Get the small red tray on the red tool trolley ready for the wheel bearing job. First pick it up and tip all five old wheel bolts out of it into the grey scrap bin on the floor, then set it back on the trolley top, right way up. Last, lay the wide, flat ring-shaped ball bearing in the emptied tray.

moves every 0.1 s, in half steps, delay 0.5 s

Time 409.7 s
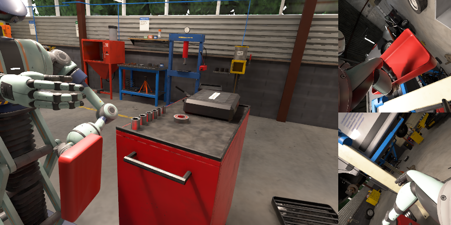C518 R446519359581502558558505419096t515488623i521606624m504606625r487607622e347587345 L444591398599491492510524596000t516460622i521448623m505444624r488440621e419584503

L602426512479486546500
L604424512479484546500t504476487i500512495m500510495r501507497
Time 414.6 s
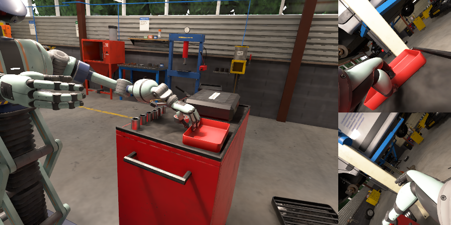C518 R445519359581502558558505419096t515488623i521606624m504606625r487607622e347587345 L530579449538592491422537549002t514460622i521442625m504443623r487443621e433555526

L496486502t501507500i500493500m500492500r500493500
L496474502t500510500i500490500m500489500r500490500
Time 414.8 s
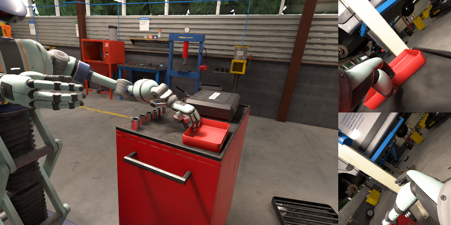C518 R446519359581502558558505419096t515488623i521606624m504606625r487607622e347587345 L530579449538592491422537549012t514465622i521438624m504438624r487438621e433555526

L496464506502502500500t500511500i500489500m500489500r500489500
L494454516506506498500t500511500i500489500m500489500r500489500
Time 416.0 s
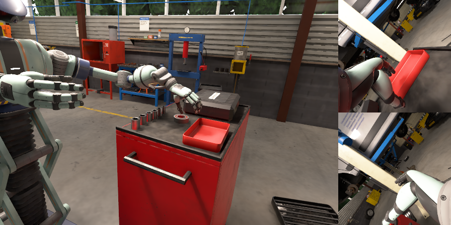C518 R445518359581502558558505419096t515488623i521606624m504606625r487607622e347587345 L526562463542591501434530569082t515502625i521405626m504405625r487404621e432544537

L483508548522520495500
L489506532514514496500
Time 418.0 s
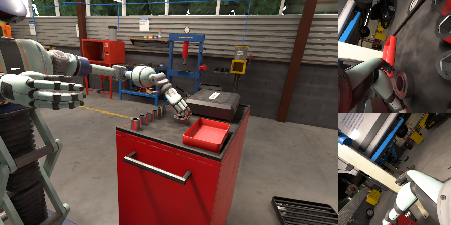C518 R446518359581502558558505419096t515488623i521606624m504606625r487607622e348587345 L520576487555582516466504594096t515511623i521395624m504394625r487394621e421538554

Lt500495500i500510500m500511500r500511500
Lt500500499i500498500m500510500r500505500
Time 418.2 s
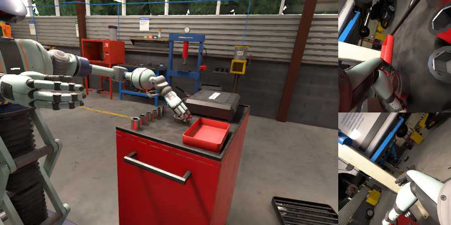C518 R446519359581502558558505419096t515488623i521606624m504606625r487607622e347587345 L520580487555582516466504594096t515510623i521395625m504395625r487395621e421539553

Lt501484500i500507501m500502500
Lt501468497i499514501m500503500
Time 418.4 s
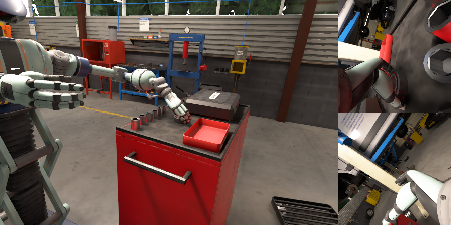C518 R446519359581502558558505419096t515488623i521606624m504606625r487607622e347587345 L520581487555582516466504594083t515500625i521402626m504401625r487402621e421540553

Lt502458493i499521500m500507499
Lt502461493m500510499
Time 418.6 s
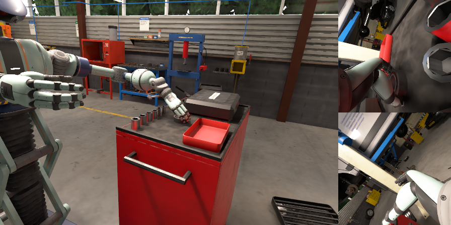C518 R446519359581502558558505419096t515488623i521606624m504606625r487607622e347587345 L520581487555582516466504594074t515496624i521406625m504406625r487407621e421540553

Li499523499
L498490498t503464493m501511499
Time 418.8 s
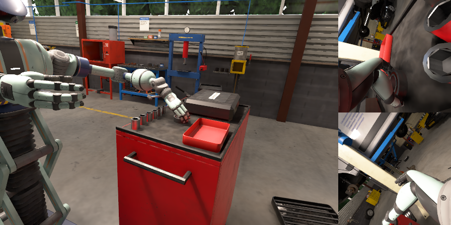C518 R446519359581502558558505419096t515488623i521606624m504606625r487607622e347587345 L520581487555582516466504594074t515497624i521407626m504410626r487412621e421540553

L498482496
L502466492
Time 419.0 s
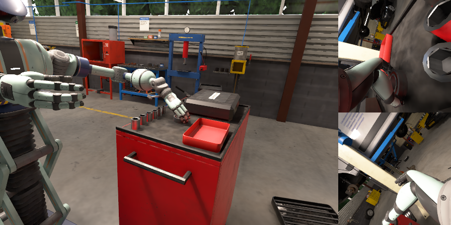C518 R446518359581502558558505419096t515488623i521606624m504606625r487607622e347587345 L520581487555582516465504594071t515493624i521407626m504408626r487412621e421540553

L504450486500502498500t501465494
L509438476500504498500t500466494i499523500
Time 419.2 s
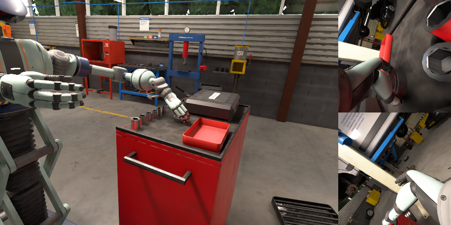C518 R446519359581502558558505419096t515488623i521606624m504606625r487607622e347587345 L520581487555582516465504594070t515492625i521406626m504407626r487412621e421540553

L515434464500504498500t500468494i499522500m500510499
L525444449500508500500i499521500
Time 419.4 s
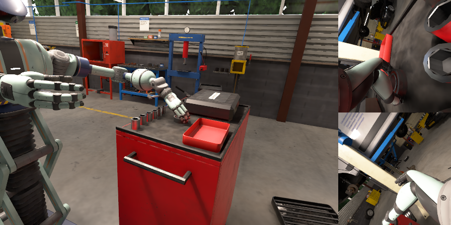C518 R446519359581502558558505419096t515488623i521606624m504606625r487607622e347587345 L520581487554582517466504594070t516492625i521406625m504407626r487412621e421540553

L533456437500510500500t499469495
L540472425500514500500t499470495
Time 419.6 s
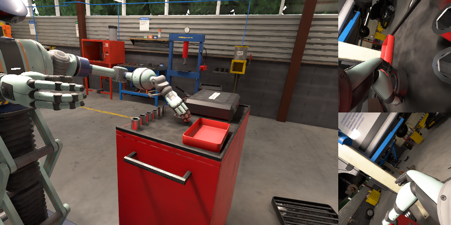C518 R446519359581502558558505419096t515488623i521606624m504606625r487607622e348587345 L521577486555582516466504594070t517492625i521406625m504407626r487412621e422539553

L544482417500516498500i499520500
L544490413500516498500
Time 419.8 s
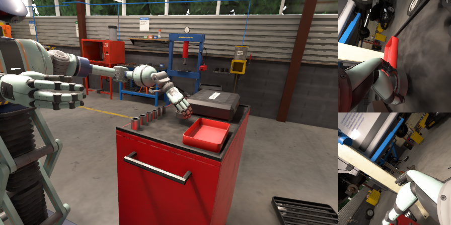C518 R446518359581502558558505419096t515488623i521606624m504606625r487607622e348587345 L523570482556582515468504595070t516492625i521406625m504407626r487412621e425538549

L542494415498516498500
L538500421500514498500
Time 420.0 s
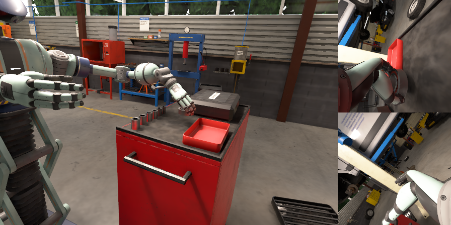C518 R446519359581502558558505419096t515488623i521606624m504606625r487607622e348587345 L528565475556582513471504596070t516492625i521406625m504407625r487412621e430538542

L532504431500512498500
L523508443500508500500
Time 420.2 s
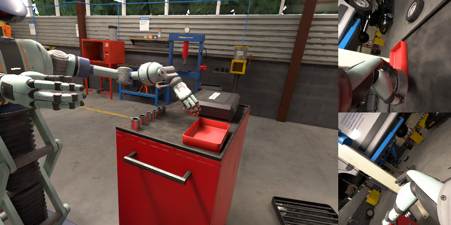C518 R446519359581502558558505419096t515488623i521606624m504606625r487607622e348587345 L533564466556582510477504597070t515492625i521406625m504407625r487412621e435539533

L515508458500506498500
L505504474500504498500
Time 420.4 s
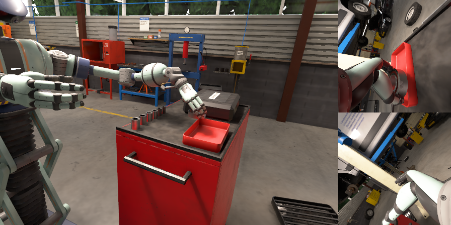C518 R446519359581502558558505419096t515488623i521606624m504606625r487607622e348587345 L537564459557582507482504598070t515492625i522406625m504407625r487412621e438539527

L498500486
hold
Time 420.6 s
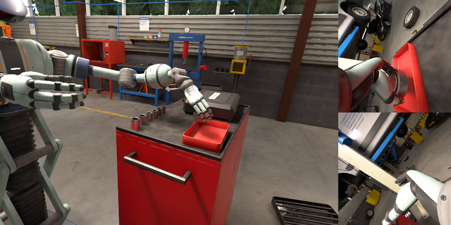C518 R446519359581502558558505419096t515488623i521606624m504606625r487607622e348587345 L542564450557582504487504599070t515492625i522406625m504407625r487412621e442538516

hold
hold
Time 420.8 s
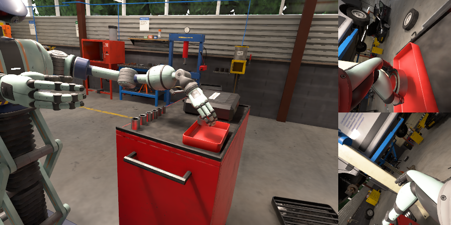C518 R446519359581502558558505419096t515488623i521606624m504606625r487607622e348587345 L546566444557582503490504599070t515492625i522406625m504407625r487412621e444536507

L486494502
L482498498
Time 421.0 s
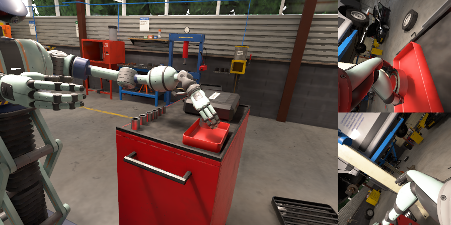C518 R446519359581502558558505419096t515488623i521606624m504606625r487607622e348587345 L547567441557582502491504600070t515492625i522406625m504407625r487412621e444535501

L478504493
L478514491
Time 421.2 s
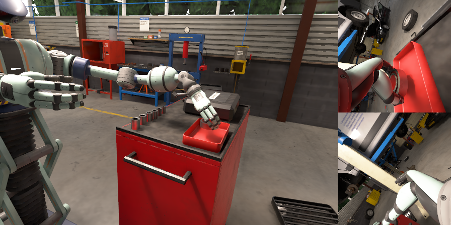C518 R446519359581502558558505419096t515488623i521606624m504606625r487607622e348587345 L548567441557582502491504600070t515492625i522406625m504407625r487412621e445535499

L478526491
L480532494
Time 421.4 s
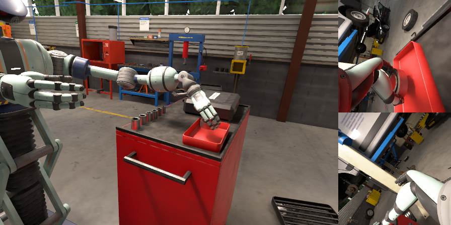C518 R446519359581502558558505419096t515488623i521606624m504606625r487607622e348587345 L548567441557582502491504600070t515492625i522406625m504407625r487412621e445535499

L484532500
L488524502
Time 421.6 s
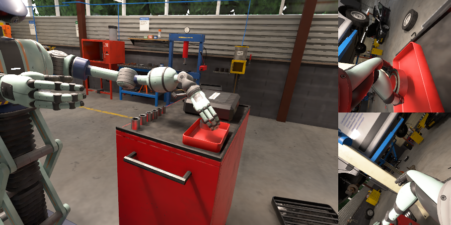C518 R446519359581502558558505419096t515488623i521606624m504606625r487607622e347587345 L547568440557582502491504600070t515492625i522406625m504407625r487412621e444536500

L490520504t500478498i499515501m501507500
L488510502t500493500i500505501m500502500
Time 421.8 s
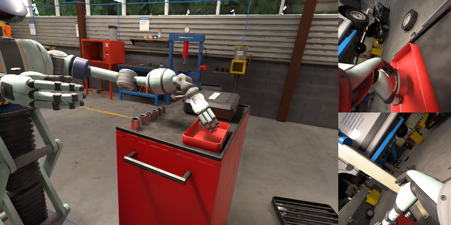C518 R446519359581502558558505419096t515488623i521606624m504606625r487607622e347587345 L545572438557582502491504600070t515492625i522406625m504407625r487412621e444538500

L488502502t500501500i500499500m500499500
Lr500499500
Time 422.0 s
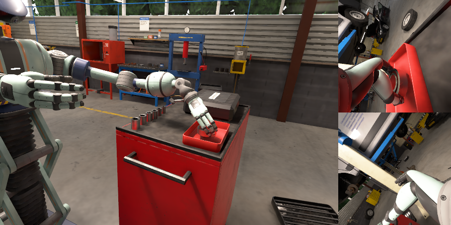C518 R446519359581502558558505419096t515488623i521606624m504606625r487607622e347587345 L545576438557582502491504600070t515492625i522406625m504407625r487412621e443541500

Li500499500m500499500r500498500
Lt500499500i500499500m500499500r500498500
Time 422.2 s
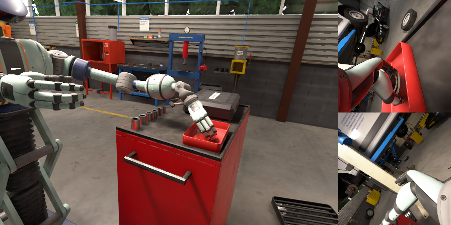C518 R446519359581502558558505419096t515488623i521606624m504606625r487607622e347587345 L545579438557582502491504600070t515492625i522406625m504407625r487412621e443542500

Lt500502500i500497500m500497500r500496500
Lt500507499i500495500m500494500r500494500
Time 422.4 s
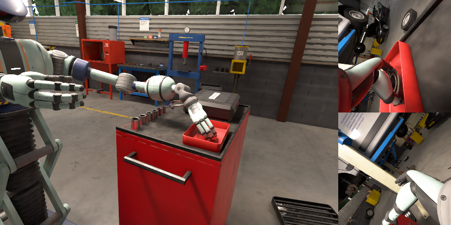C518 R446519359581502558558505419096t515488623i521606624m504606625r487607622e347587345 L545580438557582502491504600072t515493625i522406625m504407626r487412621e443542500

Lt500514499i499495500m500491500r500491500
Li499495500m500491500r500491500
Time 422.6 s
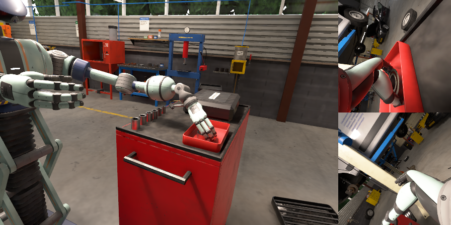C518 R445519359581502558558505419096t515488623i521606624m504606625r487607622e347587345 L545580438557582502491504600075t515495624i522404625m504406625r487411621e443542499

L490496504t500506500i500496499m500495500
Lm500499500
Li500499500m500502500
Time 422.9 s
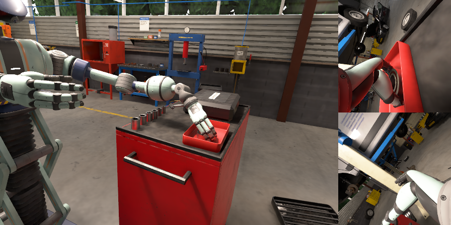C518 R446519359581502558558505419096t515488623i521606624m504606625r487607622e347587345 L545580438557582502491504600078t515496624i522402625m504404626r487408622e443542499

L490498506m500503500
Lm500503500
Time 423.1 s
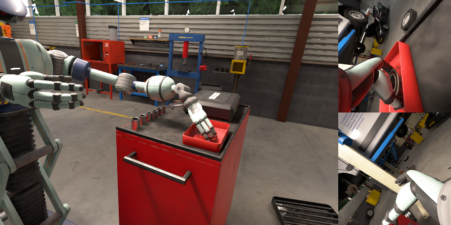C518 R445519359581502558558505419096t515488623i521606624m504606625r487607622e347587345 L545580438557582502491504600095t515507624i521397625m504396626r487401622e443542499

Lm500503500
Li500501500
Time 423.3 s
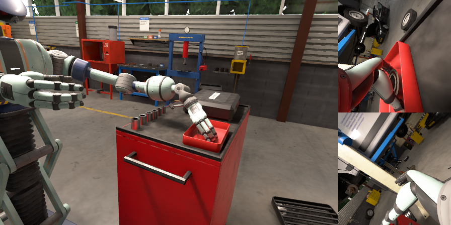C518 R446519359581502558558505419096t515488623i521606624m504606625r487607622e347587345 L545580438557582502491504600096t515508624i521397625m504395626r487399622e443543499

L492492502
L492488502
L490480502i500501501
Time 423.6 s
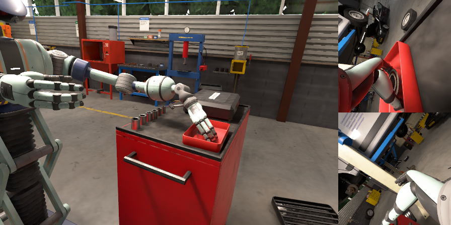C518 R446519359581502558558505419096t515488623i521606624m504606625r487607622e347587345 L545580438557582502491504600096t515508624i521396625m504396626r487398622e443543500

L490470504
L490456504i500502501e509468468
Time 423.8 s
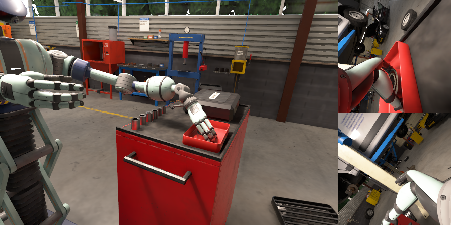C518 R446519359581502558558505419096t515488623i521606624m504606625r487607622e347587345 L545580438557582502491504600096t515508624i521396625m504399626r487398622e443543500

L490442504i500502500
L484430506
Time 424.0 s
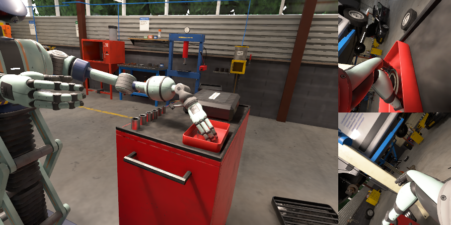C518 R446519359581502558558505419096t515488623i521606624m504606625r487607622e347587345 L545580438557582502491504600095t515508624i521397625m504399626r487398622e443543499

L472424507
L460420513
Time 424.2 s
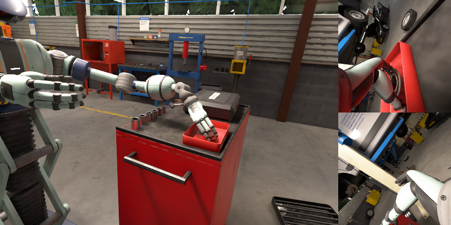C518 R446519359581502558558505419096t515488623i521606624m504606625r487607622e347587345 L545578438557582502491504600095t515508624i521397625m504399626r487398622e443542499

L446422519
L433426522
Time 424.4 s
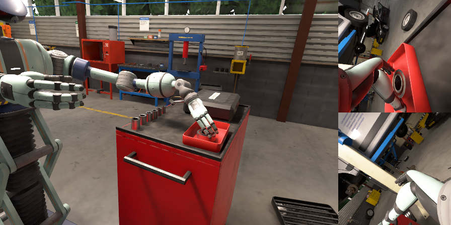C518 R446519359581502558558505419096t515488623i521606624m504606625r487607622e347587345 L545572438557582502491504600094t515508624i521399626m504399626r487398622e444538501

L427426522e495476540
L427432522
